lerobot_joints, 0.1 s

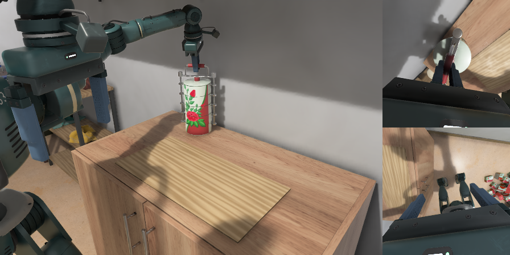R joints 130 12 -91 89 -51 98 -100, 352 15 383, 0 0 -100, 0 -100 0, 110. L joints 31 109 -32 53 93 -92 -38, 202 796 282, -3 22 -97, 16 -96 -22, 14. Torso joints 365. Base. Camera 656 -242 553, -38 82 -43, 91 41 -3
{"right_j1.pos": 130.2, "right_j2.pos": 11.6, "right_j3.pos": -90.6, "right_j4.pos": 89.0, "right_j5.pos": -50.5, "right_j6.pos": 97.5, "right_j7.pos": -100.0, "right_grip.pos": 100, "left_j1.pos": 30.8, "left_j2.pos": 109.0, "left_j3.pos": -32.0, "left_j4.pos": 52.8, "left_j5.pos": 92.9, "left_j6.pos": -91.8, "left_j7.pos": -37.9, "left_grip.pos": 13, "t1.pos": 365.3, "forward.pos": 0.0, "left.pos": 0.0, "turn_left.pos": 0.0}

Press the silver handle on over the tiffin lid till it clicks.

{"right_j1.pos": 130.3, "right_j2.pos": 11.5, "right_j3.pos": -90.6, "right_j4.pos": 88.8, "right_j5.pos": -50.4, "right_j6.pos": 97.6, "right_j7.pos": -100.1, "right_grip.pos": 100, "left_j1.pos": 29.9, "left_j2.pos": 108.7, "left_j3.pos": -31.0, "left_j4.pos": 52.3, "left_j5.pos": 92.7, "left_j6.pos": -92.3, "left_j7.pos": -38.2, "left_grip.pos": 0, "t1.pos": 364.9, "forward.pos": 0.1, "left.pos": -0.1, "turn_left.pos": 0.0}
